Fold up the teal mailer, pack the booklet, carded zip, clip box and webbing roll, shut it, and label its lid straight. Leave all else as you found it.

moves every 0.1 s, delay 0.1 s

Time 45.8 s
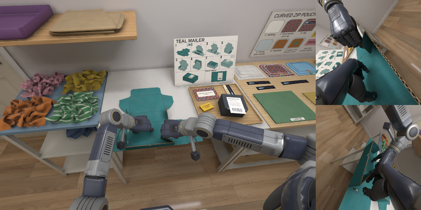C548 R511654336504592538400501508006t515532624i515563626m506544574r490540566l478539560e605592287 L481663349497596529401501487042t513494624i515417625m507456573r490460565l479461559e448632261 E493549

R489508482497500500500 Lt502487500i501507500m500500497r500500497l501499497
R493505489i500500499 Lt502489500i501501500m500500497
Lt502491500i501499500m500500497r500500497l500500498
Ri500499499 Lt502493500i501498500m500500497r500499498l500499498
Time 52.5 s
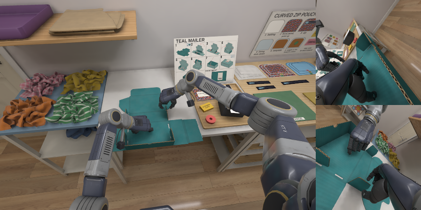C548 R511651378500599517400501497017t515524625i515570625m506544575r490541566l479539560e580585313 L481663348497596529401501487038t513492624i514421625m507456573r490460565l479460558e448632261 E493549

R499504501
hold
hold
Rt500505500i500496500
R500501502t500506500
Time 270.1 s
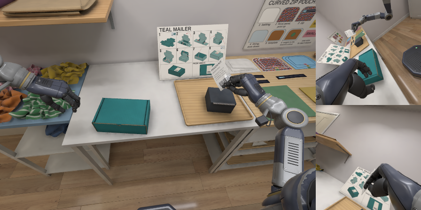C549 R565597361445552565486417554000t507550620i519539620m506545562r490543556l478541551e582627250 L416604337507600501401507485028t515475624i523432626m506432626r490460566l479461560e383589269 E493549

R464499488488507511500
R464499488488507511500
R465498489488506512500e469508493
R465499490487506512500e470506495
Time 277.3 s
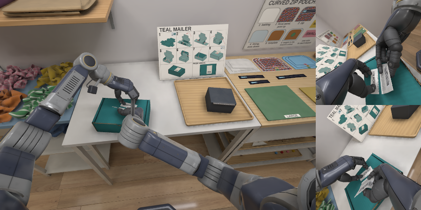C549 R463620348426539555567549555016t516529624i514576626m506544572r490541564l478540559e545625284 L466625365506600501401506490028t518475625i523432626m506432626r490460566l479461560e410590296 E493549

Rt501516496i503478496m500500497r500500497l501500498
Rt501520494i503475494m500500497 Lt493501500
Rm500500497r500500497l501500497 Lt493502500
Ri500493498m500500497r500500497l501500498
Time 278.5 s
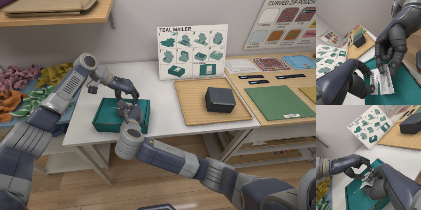C548 R462619348430542558570520569006t515533624i515565625m507543570r490541562l479539557e546626284 L466625365506600501401506490028t515474624i523432626m506432626r490460566l479461560e410591296 E493549

R500501498512497488500t500495500r500500502
R499500500512497488500t500501500m499501502l500500501
R499501500512496488500r500500501
R500501499512496488500 Lt493504500
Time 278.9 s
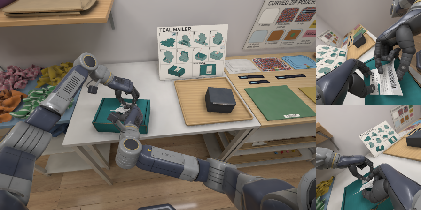C548 R462619347435543563567493574014t515526625i515567626m506543574r490540565l478539559e548626285 L466625365506600501401506490028t515474625i523432626m506432626r490460566l479461560e410590296 E493549

R500501498513496489500
R500501499510497492500t500501500
R500501499504499496500
Lt493504500
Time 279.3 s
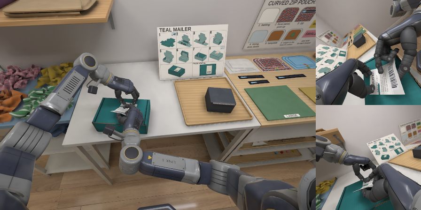C548 R462620347438542566561472574013t515527625i515567626m506544574r490540566l478539560e551627283 L466625365506600501401506490028t515475624i523432626m506432626r490460566l479461560e410590296 E493549

R500500500
hold
hold
hold
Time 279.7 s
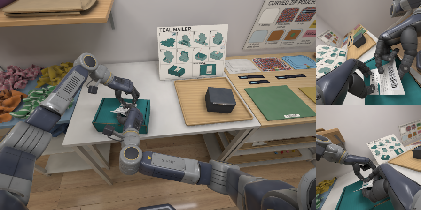C548 R462620347439543566561472574013t515527625i515567626m506544574r490540566l478539560e551627283 L466625365506600501401506490028t515475624i523432626m506432626r490460566l479461560e410590296 E493549

R501500502
hold
hold
hold
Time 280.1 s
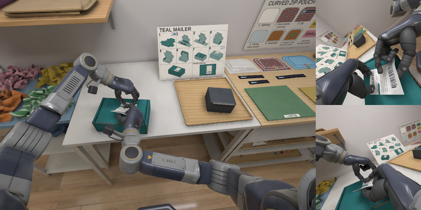C548 R462620347438543566561472574013t515527625i515567626m506544574r490540566l478539560e551626283 L466625365506600501401506490028t515475624i523432626m506432626r490460566l479461560e410590296 E493549

R499501499505498495500
R498501498511497490500e506498503
R499502498513497488500
R499501498512496488500 Lt493504500
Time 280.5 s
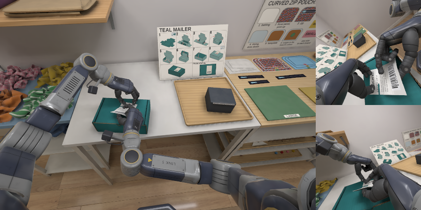C548 R462620347441542569555458572013t515527625i515567626m506544574r490540566l478539560e552626284 L466626365506600501401506490028t515475624i523432626m506432626r490460566l479461560e410591296 E493549

R499502498512496489500
R499501498512496489500
R499501498512496488500
R499502498512496488500
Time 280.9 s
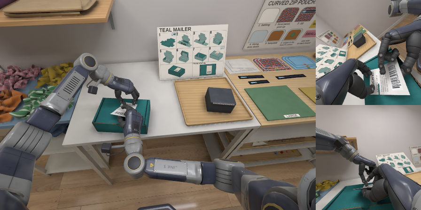C548 R461621346444539573541436565013t515528625i515567626m506544574r490540566l478539560e556626284 L466626365506600501401506490028t515475624i523432626m506432626r490460566l479461560e410591296 E493549

R499502498512496489500e507494509
R499501499511497490500
R500501500507498494500
Lt493504501
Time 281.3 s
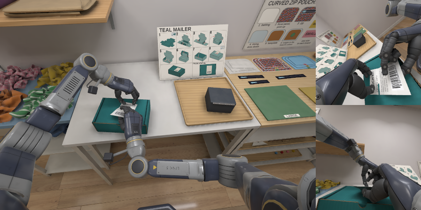C548 R461621345446535577526420555013t515528625i515567626m506544574r490540566l478539560e559623287 L466626365506600501401506490028t515475624i523432626m506432626r490460566l479461560e410591296 E493549

hold
R500500500500500500500
hold
Rt500506500i500494500
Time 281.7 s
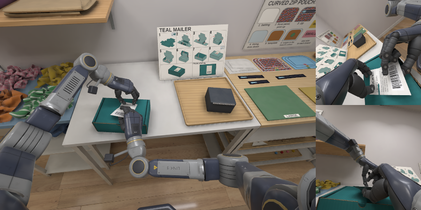C548 R461621345446535577525420554013t515528625i515567626m506544574r490540566l478539560e559623288 L466625365506600501401506490028t514475625i523432626m506432626r490460566l479461560e410591296 E493549

R500500500 Lt494505500
Rt500506500i500493500
Rt500505500i501493500
Rt500505500i501493500
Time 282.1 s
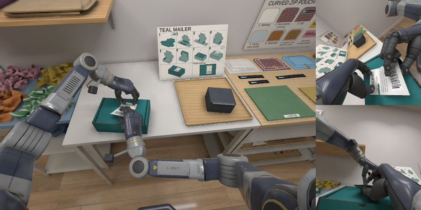C548 R461621345446535577525420554003t515534625i515560626m506544575r490540566l478539560e559623288 L466625365506600501401506490028t514475624i523432626m506432626r490460566l479461560e410590296 E493549

Rt500505500i501493500
Rt500506499i501494499
Rt500506499 Lt495504501
Ri501494498m500500499
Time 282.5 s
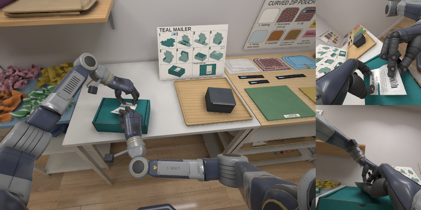C548 R461621345446535577525420554000t515539625i517553626m506544575r490540566l478539560e559623288 L466625365506600501401506490028t514475624i523432626m506432626r490460566l479461560e410591296 E493549

Rt501509497i502490497m500500497r500500498l501501498
Rt501513495i502485494r500500497
Rm501500497l501501497
Rt501514495m501500497r500500497
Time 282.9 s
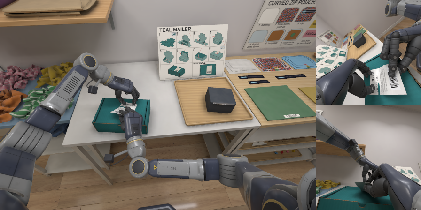C548 R461621345446535577525420554000t515540624i517551625m506544572r490540564l479540558e559623288 L466625365506600501401506490028t515475625i523432626m506432626r490460566l479461560e410590296 E493549

Rm500500497r500500497l500500498 Lt495505500
R500499500m500500497r500500497l500500498
Rm500500497r500500497l500500498
Rm500500497l500501498
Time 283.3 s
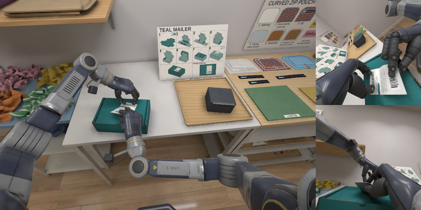C548 R461621345446535577525420554000t515541624i517551625m506544568r490540560l479540555e559623288 L466625365506600501401506490028t515475624i523432626m506432626r490460566l479461560e410590296 E493549

Rm500500497r500501497l500501498 Lt496505501
hold
Rm500501497l500501498
Rt502513495r499501499
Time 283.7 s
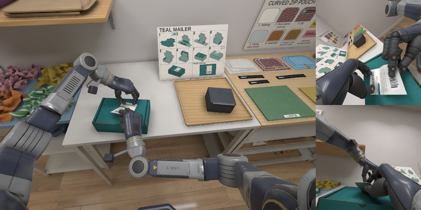C549 R461621345446535577525420554000t515541624i517551625m506544565r490541557l478541553e559623288 L466625365506600501401506490028t515475624i523432626m506432626r490460566l479461560e410590296 E493549

R500500499
hold
Rr500501499l500500499
R500500499
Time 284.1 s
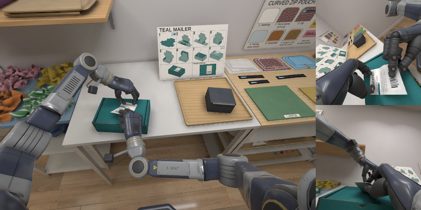C549 R460621345446535577525420554000t515541624i517551625m506545563r490542557l478542552e559623288 L466625365506600501401506490028t515475624i523432626m506432626r490460566l479461560e410590296 E493549

Lt496504501
hold
L499503501
L499496502500500499500t497504501
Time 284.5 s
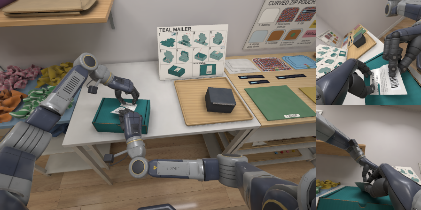C549 R460621345446535577525420554000t515541624i517551625m506545563r490542556l478542551e559623287 L466625365506600501401506490028t515475624i523432626m506432626r490460566l479461560e410590296 E493549

L499489503
L500484502t501500500
R503497501500498500500 L500487500t502497500
R505495504500495500500 Lt502497499
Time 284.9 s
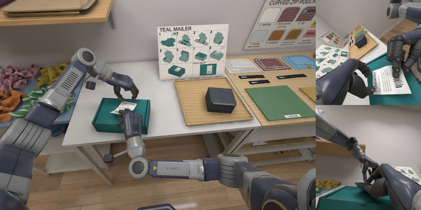C549 R461621344446535576525420555000t515541624i517551625m506545563r490542556l478542551e559623287 L465621366507600501401507490031t513478625i523432626m506432626r490460566l479461560e410588297 E493549

R507495507500493500500
R507497508500492500500
R506498508500492500500
R506499508500492500500
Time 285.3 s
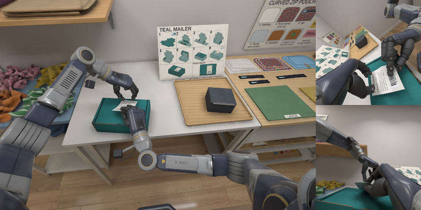C549 R463619348438535570519420557000t515541624i517551625m506545563r490542556l478542551e566621288 L465620366507600501401507490029t514475624i523432626m506432626r490460566l479461560e410588297 E493549

R505501504500494500500
R502503498
R500503495
R500504495
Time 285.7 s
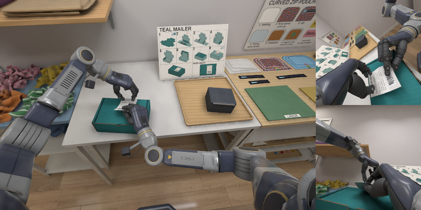C549 R464620349433535565515420558000t515541624i517551625m506545563r490542556l478542551e571618290 L465620366507600501401507490029t514475624i523432626m506432626r490460566l479461560e410588297 E493549

hold
hold
R501500497 L501501498
R501500495500499500500 L500504497
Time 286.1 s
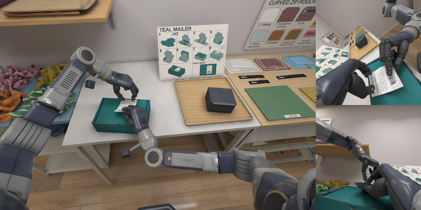C549 R464621348433535566515420558000t515541624i517551625m506545563r490542556l478542551e571618289 L465620366507600501401507490029t514475624i523432626m506432626r490460566l479461560e410588297 E493549

R501500494 L500505496
R501499494500499500500 L500505496
L500505497
R500500498 L500506498
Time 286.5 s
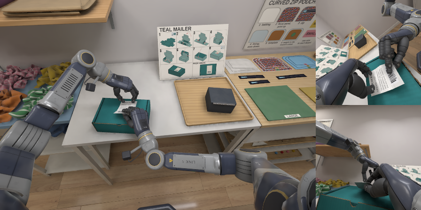C549 R464621346432535565514420558000t515541624i517551625m506545563r490542556l478542551e572618289 L465623365507600501401507490029t514475624i523432626m506432626r490460566l479461560e410590296 E493549

L500506499
L500506499e500500500
L501506499
L501507499
